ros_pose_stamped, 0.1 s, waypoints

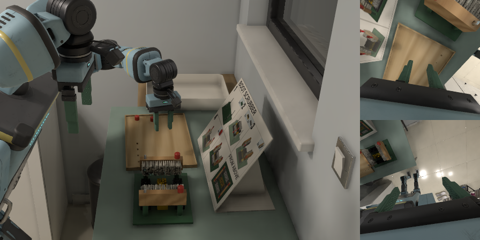R 352 -251 495, 0 0 -100, 0 -100 0, 110. L 482 323 135, 1 0 -100, -93 -36 -1, 37. Base. Camera 580 -1086 960, -2 87 -49, 100 4 3
right_pose: {position: {x: 0.3519, y: -0.2510, z: 0.4955}, orientation: {x: -1.000, y: 0.000, z: 0.000, w: 0.000}}
right_gripper: {position: 0.1100}
left_pose: {position: {x: 0.4824, y: 0.3234, z: 0.1353}, orientation: {x: -0.825, y: 0.565, z: -0.003, w: 0.001}}
left_gripper: {position: 0.0371}
base: {forward: 0.0000, left: 0.0000, turn_left: 0.000}

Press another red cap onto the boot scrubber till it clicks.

right_pose: {position: {x: 0.3515, y: -0.2507, z: 0.4948}, orientation: {x: -1.000, y: 0.000, z: 0.000, w: 0.000}}
left_pose: {position: {x: 0.4641, y: 0.3992, z: 0.1220}, orientation: {x: -0.826, y: 0.564, z: -0.004, w: 0.001}}
base: {forward: -0.0004, left: -0.0004, turn_left: 0.000}
